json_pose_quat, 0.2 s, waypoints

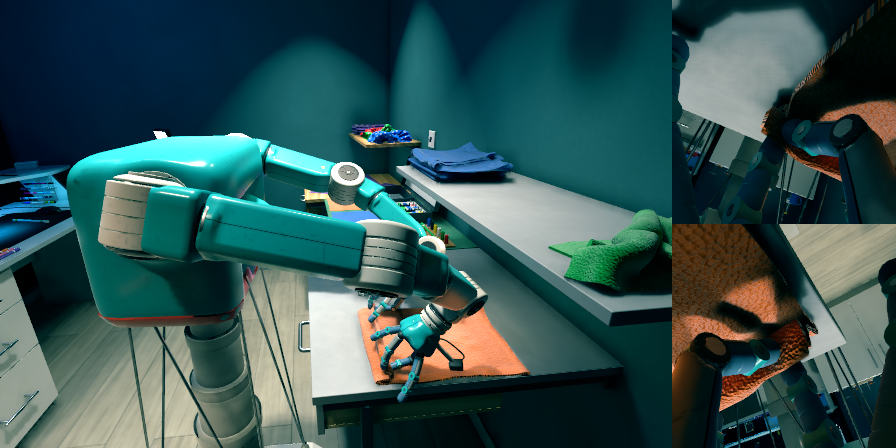R 394 -143 780, -68 0 -74, -71 -27 65, 2, tips 0 -13 120, 75 0 122, 0 3 124, -76 0 122. L 401 78 778, -67 1 -74, 71 -28 -64, 0, tips 0 8 120, 75 0 122, 0 -5 124, -76 0 122. Base. Camera 276 -725 1298, 4 94 -33, 100 -5 -3
{"right": {"position": [0.394, -0.143, 0.780], "rotation": [0.217, 0.742, -0.563, -0.291], "gripper": 0.002, "thumb": [0.000, -0.013, 0.120], "index": [0.075, 0.000, 0.122], "middle": [0.000, 0.003, 0.124], "ring": [-0.076, 0.000, 0.122]}, "left": {"position": [0.401, 0.078, 0.778], "rotation": [0.219, -0.748, -0.559, 0.284], "gripper": 0.000, "thumb": [0.000, 0.008, 0.120], "index": [0.075, 0.000, 0.122], "middle": [0.000, -0.005, 0.124], "ring": [-0.076, 0.000, 0.122]}, "base": [0.000, 0.000, 0.000]}

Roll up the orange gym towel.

{"right": {"position": [0.397, -0.142, 0.779], "rotation": [0.192, 0.755, -0.574, -0.253], "gripper": 0.000, "thumb": [0.000, 0.004, 0.110], "index": [0.080, 0.000, 0.119], "middle": [0.000, -0.025, 0.098], "ring": [-0.081, 0.000, 0.119]}, "left": {"position": [0.404, 0.077, 0.778], "rotation": [0.192, -0.758, -0.572, 0.249], "thumb": [0.000, -0.007, 0.109], "index": [0.080, 0.000, 0.120], "middle": [0.000, 0.024, 0.097], "ring": [-0.081, 0.000, 0.119]}}
